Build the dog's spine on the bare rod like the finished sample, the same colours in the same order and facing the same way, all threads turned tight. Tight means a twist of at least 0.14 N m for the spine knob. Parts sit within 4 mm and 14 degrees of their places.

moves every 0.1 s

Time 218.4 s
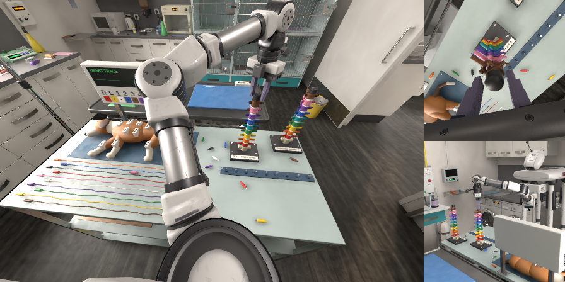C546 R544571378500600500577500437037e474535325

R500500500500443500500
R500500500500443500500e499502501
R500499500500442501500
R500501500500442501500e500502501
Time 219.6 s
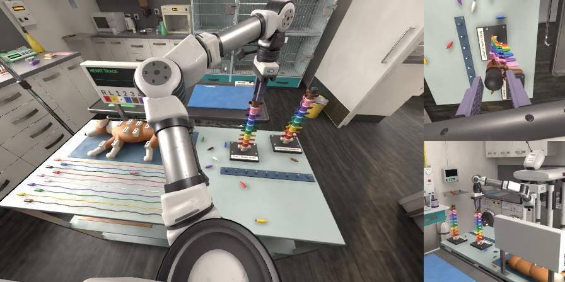C546 R544571378500600500493500600037e474535325

R500500500
hold
R500500500500501500463
hold
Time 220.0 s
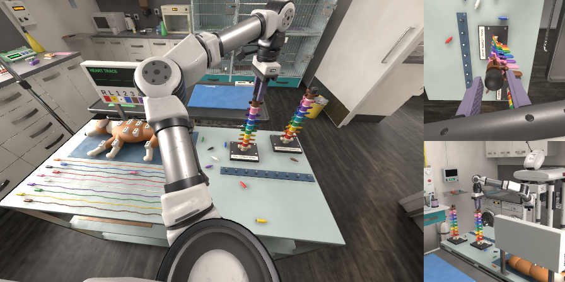C546 R544571378500600500487500599037e474535325

hold
hold
hold
hold
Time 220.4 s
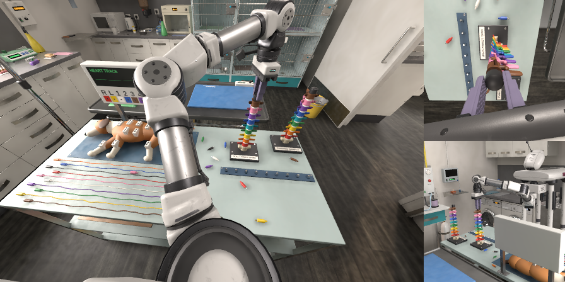C546 R544571378500600500488500599027e473535325

R500500501500502500500
R500500501500514500500
R500500501500528500500
R500500501500541500500
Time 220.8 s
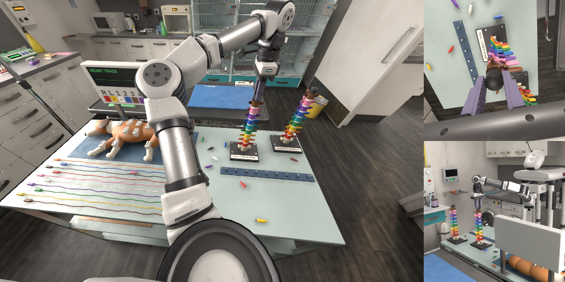C546 R544571378500600500515500599027e473536325

R500500501500550500500
R500500501500553500500
R500500501500554499500
R500500501500554499500
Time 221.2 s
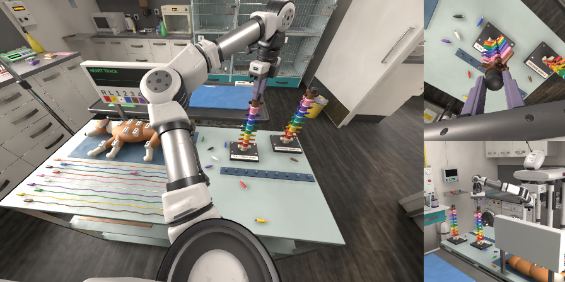C546 R544571378500600500579500561027e473541328

R500500501500554499500
R500500501500554499500
R500500501500554499500
R500500501500554499500e499503501
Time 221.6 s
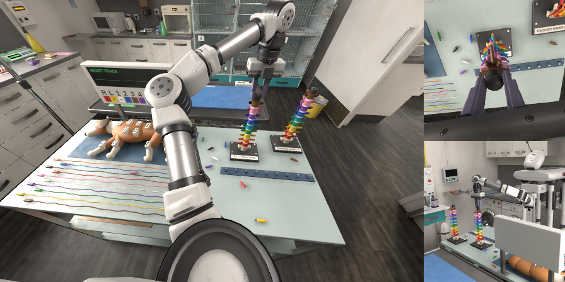C546 R544571378499600500599501488027e474545330

R500500501500554499500
R500500501500554499500
R500500501500554499500e499500499
R500501501499554499500e498496497
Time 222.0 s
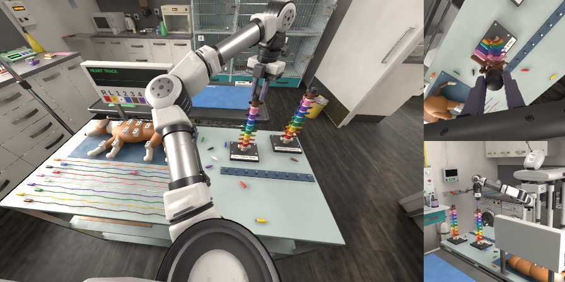C546 R544571378499600501563501422027e474545330

R500501501499554499500
R500501501499554499500
R500501501499554499500e499499499
R500501501499553499500
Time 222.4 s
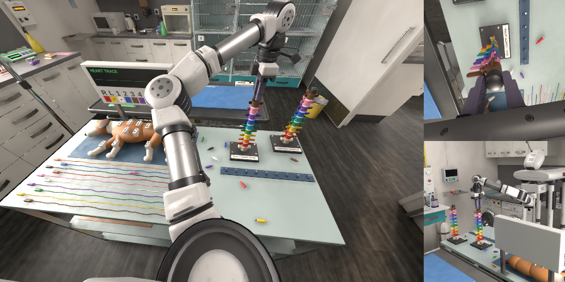C546 R544571378500600501490501401027e474545330

R500501501499553499500
R500501501499554500500e501498499
R500501500499554500500
R500501500500554500500
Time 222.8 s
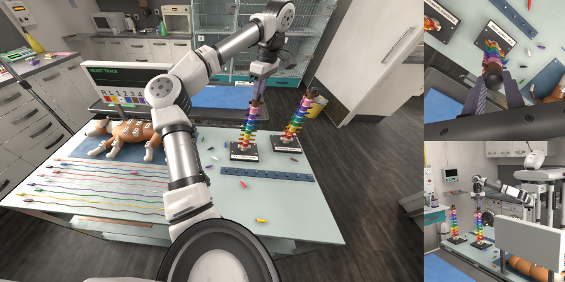C546 R544571378500600500423500436027e474545330

R500501501499554500500e500499499
R500501501499553500500e501494498
R500501501500553500500
R500501501500554500500
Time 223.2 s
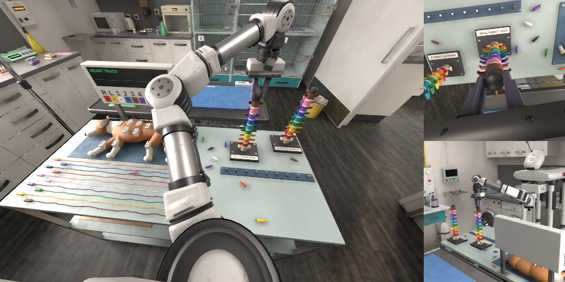C546 R544571378500600500400500509027e474545330

R500501500500552500500e500502501
R500501500500543499500e498495497
R500501500500533500510
R500501500500519500500
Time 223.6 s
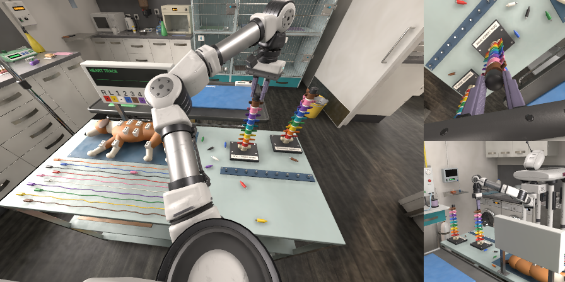C546 R544571378499600500421499561027e474545330

hold
hold
hold
hold
R500500500500485500500
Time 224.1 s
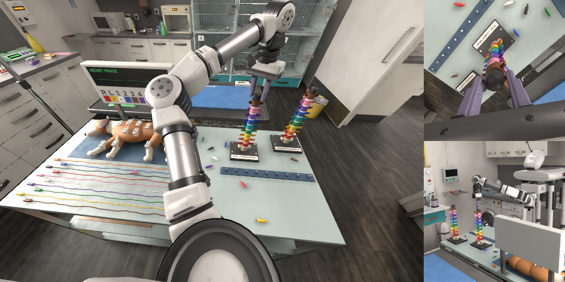C546 R544571377500600500421500561037e474545330

R500500500500470500500
R500500500500458500500
R500499500500451500500
R500500500500447500500
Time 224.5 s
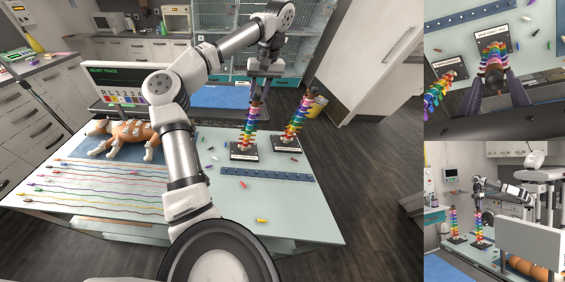C546 R544571378500600500400500503037e473542328

R500500500500446500500
R500500500500446500500
R500500500500447500500
R500500500500447501500e501485492
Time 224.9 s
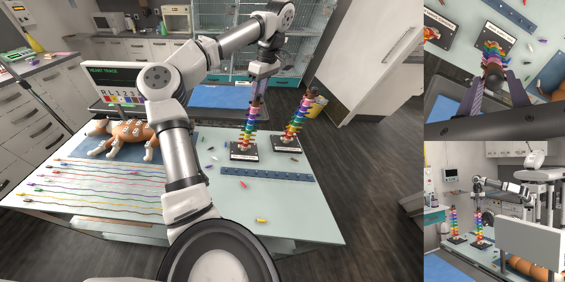C546 R544571378500600500427500432037e473538326

R500500499499446500500e501491496
R500499500500446500500e500498499
R500500500500446500500
R500500500500447500500e499502501
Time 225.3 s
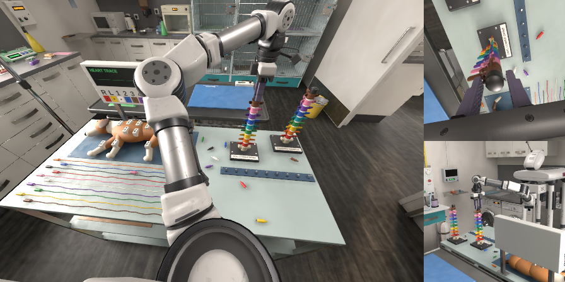C546 R544571377500600500496500400037e473535324

R500500500500447501500
R500501500500446501500e500504502
R500500500500446500500
R500500500500447500500e499499499
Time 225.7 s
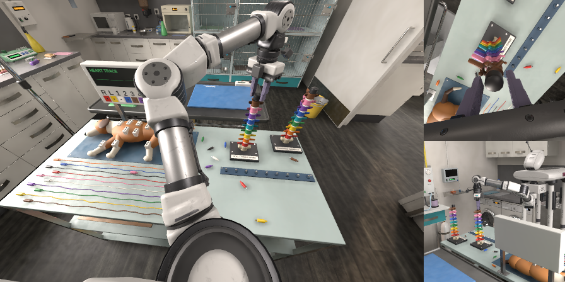C546 R544571377500600500567500426037e473536325

R500499500500447500500e500501501
R500500500500446501500
R500500500500446501500e500502501
R500499500500446500500
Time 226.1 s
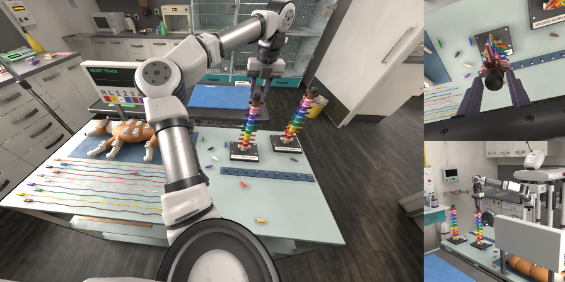C546 R544571377500600500600500495037e473535325

R500501500500447500500e499499499
R499500500500447501500e500502501
R500500500500446501500
R500500501500446500500e500502501
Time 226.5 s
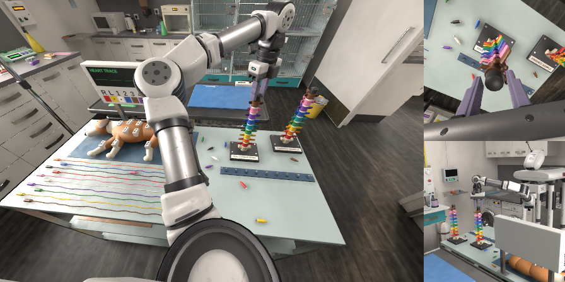C546 R544571377500600500575500566037e473535325

R500500500500446500500e499501500
R500501500500447500500e500499499
R500500500500448501500e501500500
R500499500500456501500
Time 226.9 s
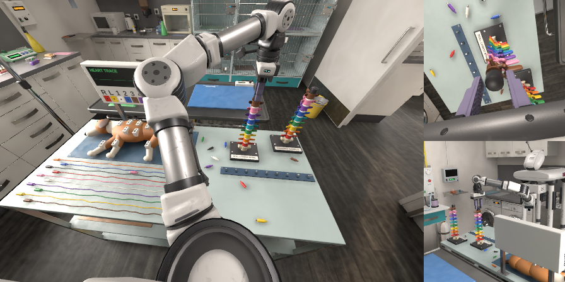C546 R544571378500600500509500600037e473535325

R500500500500467500500
R500500500500482500500
hold
hold
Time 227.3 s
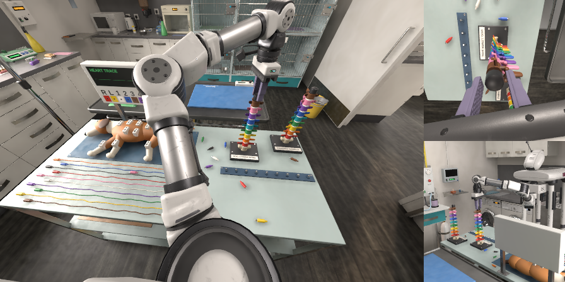C546 R544571378500600500486500599037e474534324

R500500500500500500463
hold
hold
hold
hold
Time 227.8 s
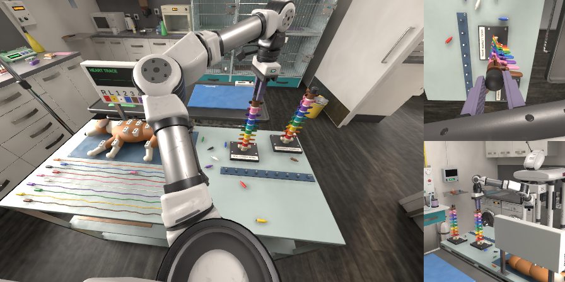C546 R544571377500600500486500599027e474534324

hold
R500500500500503500500
R500500500500515500500
R500500500500529500500
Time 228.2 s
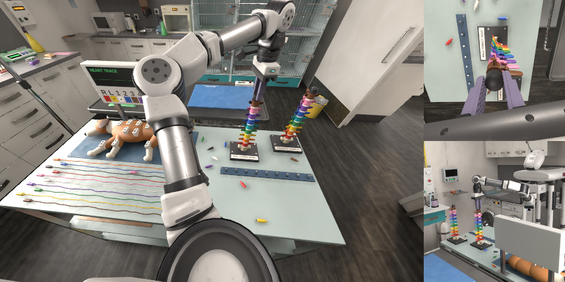C546 R544571378500600500495500600027e474534324

R500500500500541500500
R500500500500549499500e498515508
R500500500500552499500
R500500500500553500500
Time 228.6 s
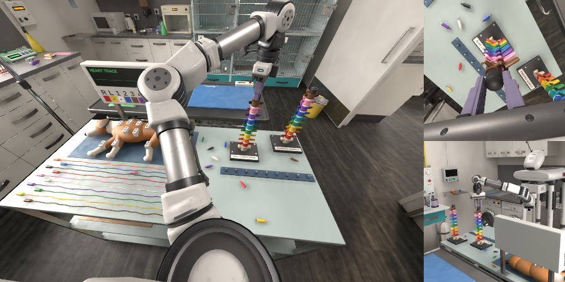C546 R544571377500600500558500582027e473540327

R500500500500554500500
R500500500500554499500
R500500500500553499500
R500500500500553499500
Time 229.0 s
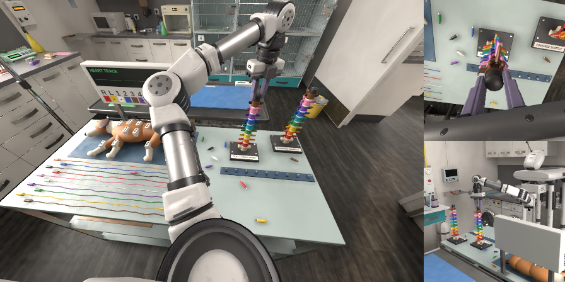C546 R544571377500600500598500518027e473544329

R500500500500554499500e500505502
R500500500500554499500e499500500
R500500500499554499500
R500500500499553499500e500504502
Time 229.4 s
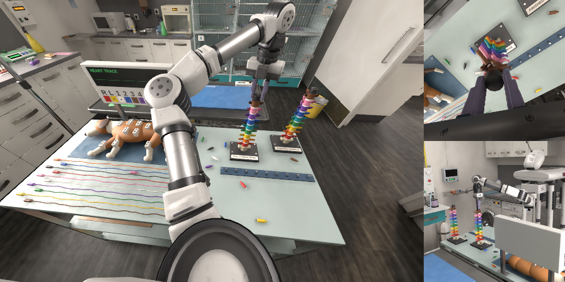C546 R544571378499600501583501444027e474545330

R500500500499553499500e500498499
R500500500499554499500
R500500500499554499500
R500500500499554499500e500498499
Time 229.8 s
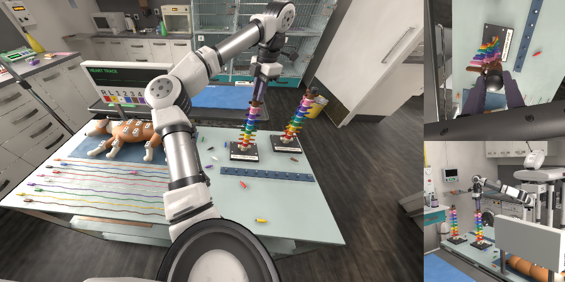C546 R544571378500600501519501402027e474546330

R500500500499553499500
R500500500499553500500
R500500500499554500500e500500500
R500500500499554500500e500495498
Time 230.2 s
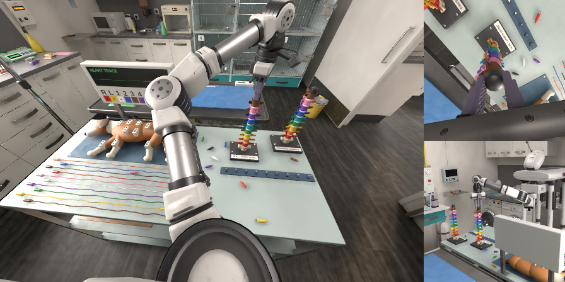C546 R544571377500600500445501416027e473546330

R500501500499553500500
R500501500500553500500e501503502
R500501500500554500500e500497499
R500501500500554500500
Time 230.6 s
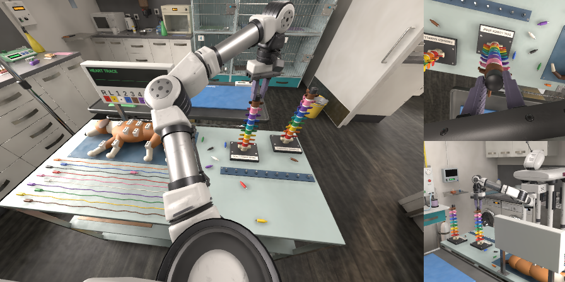C546 R544571377500600500402500479027e473545330

R500501500500554500500
R500501500500552500500
R500501500500543500500e501502501
R500501500500533500510e499491496
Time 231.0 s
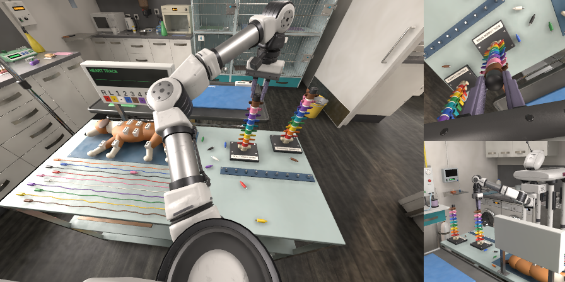C546 R544571377500600500412500548027e474547331

R500501500500518500500
R500501500500507500500
hold
hold
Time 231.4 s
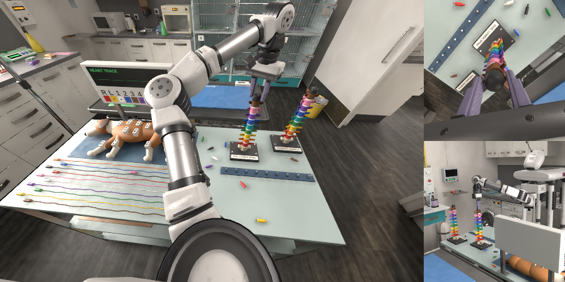C546 R544571377500600500422500562037e474545330

hold
R500499500500485500500
R500500500500470500500
R500500500500457500500
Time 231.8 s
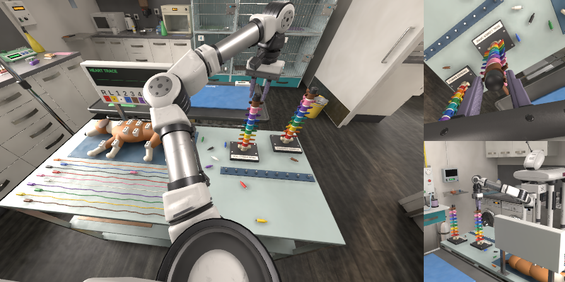C546 R544571377500600500408500538037e473544329

R500500500500451500500
R500500500500447500500
R500500500500446500500
R500500500500446501500
